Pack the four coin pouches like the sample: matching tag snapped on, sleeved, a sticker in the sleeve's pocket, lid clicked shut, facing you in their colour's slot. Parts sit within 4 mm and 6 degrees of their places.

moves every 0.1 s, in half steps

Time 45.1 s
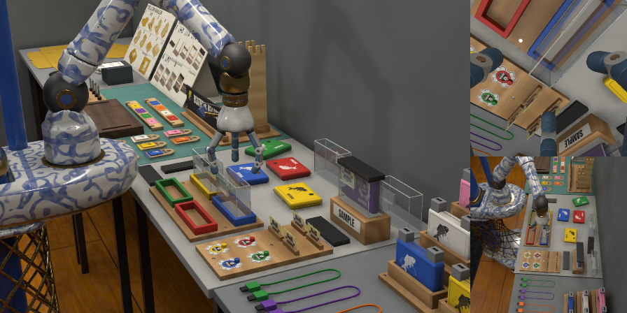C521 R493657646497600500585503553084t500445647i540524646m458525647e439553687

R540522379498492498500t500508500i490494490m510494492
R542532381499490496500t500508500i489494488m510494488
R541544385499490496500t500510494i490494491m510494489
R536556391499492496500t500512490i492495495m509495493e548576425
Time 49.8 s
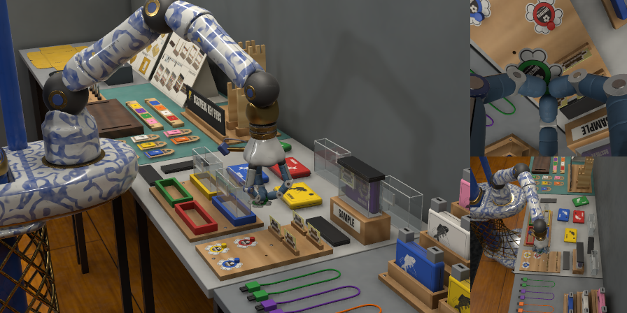C521 R508664620501600500565500576006t500488632i508504633m489506632e453568669

R507476621500462502500t500506496i491495493m509496494
R506484623500462500500
R506490625502462500500
R506496623502462502500
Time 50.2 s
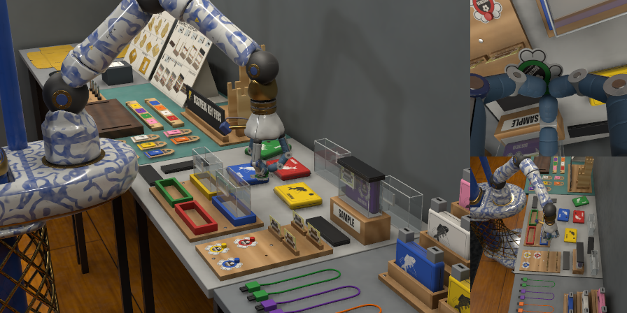C521 R510660647501600500540500591006t500488632i508504633m489506632e446559682

R506502623500462502500
R504504623500462500500e487492550
R504506623502462500500
R506510623502462500500
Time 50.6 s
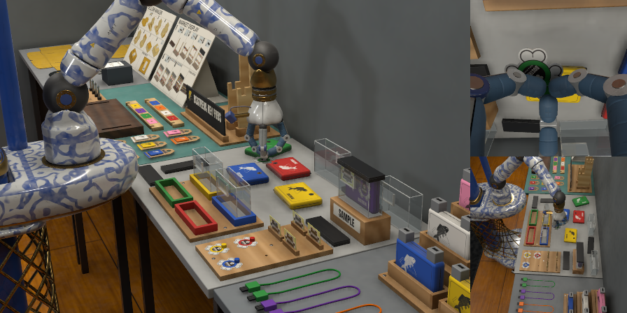C521 R511661675500600499512500599006t500488632i508504633m489506632e443557693

R507512621502462500500
R507512621500462500500
R507516621500462500500
R505518621502462500500
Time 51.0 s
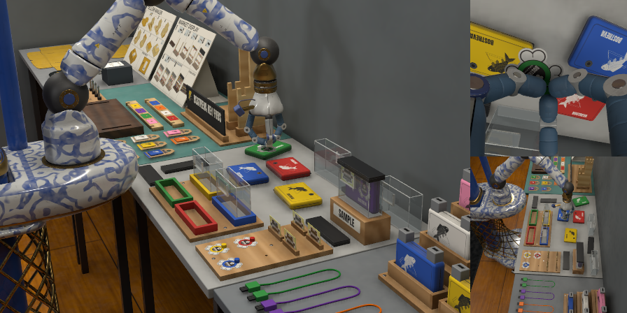C521 R512664702500600499482501598006t500488632i508504633m489506632e443559702

R505518621502462500500e505524550
R505520621500464500500
R506524623500464498500
R507524619502462498500
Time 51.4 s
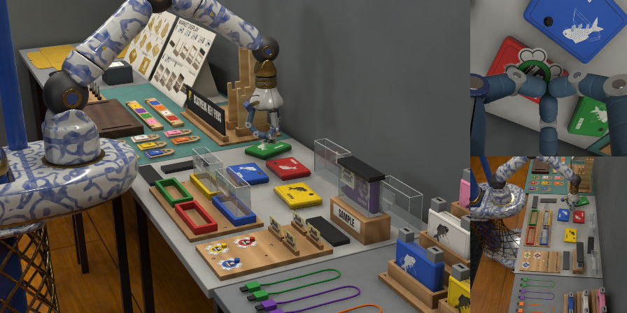C521 R513669730500600499455501589006t500488632i508504633m489506632e445566714

R505524619502462500500
R505526619500464500500
R507528619502464498500
R507530617502464498500
